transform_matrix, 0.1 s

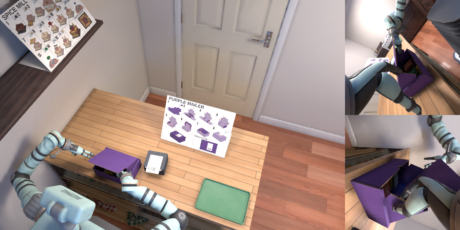R 444 59 1000, 72 9 -69, -10 99 2, 0, tips 13 20 104, 16 30 101, 4 32 102. L 394 305 1058, 20 -1 -98, -26 96 -6, 81, tips 13 11 103, 18 -89 104, 3 -90 105. Base. Camera -77 -545 2446, 54 30 -79, 46 -89 -3
right matrix: -0.691 -0.099 0.716 0.444 -0.053 0.995 0.086 0.059 -0.720 0.021 -0.693 1.000; gripper: 0.000; thumb: 0.013 0.020 0.104; index: 0.016 0.030 0.101; middle: 0.004 0.032 0.102
left matrix: -0.943 -0.264 0.203 0.394 -0.271 0.963 -0.007 0.305 -0.194 -0.061 -0.979 1.058; gripper: 0.081; thumb: 0.013 0.011 0.103; index: 0.018 -0.089 0.104; middle: 0.003 -0.090 0.105
base: 0.000 0.000 0.000

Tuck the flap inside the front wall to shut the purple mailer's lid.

right matrix: -0.694 -0.100 0.713 0.445 -0.052 0.995 0.089 0.058 -0.718 0.025 -0.696 0.999; thumb: 0.017 0.038 0.099; index: 0.014 0.018 0.092; middle: 0.004 0.031 0.101
left matrix: -0.975 -0.224 -0.007 0.431 -0.223 0.974 -0.042 0.293 0.016 -0.039 -0.999 1.084; middle: 0.003 -0.090 0.106
